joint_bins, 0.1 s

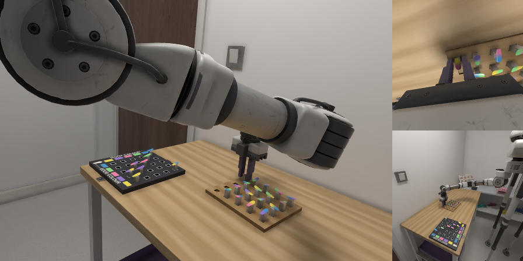R joints 24 73 -89 81 -108 88 59, 795 173 34, 1 0 -100, -3 -100 0, 22. Torso joints 687. Base. Camera 163 -272 382, 64 72 -27, 76 -64 9

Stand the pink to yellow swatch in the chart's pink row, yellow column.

128 128 128 128 128 128 128 50 128 128 128 128
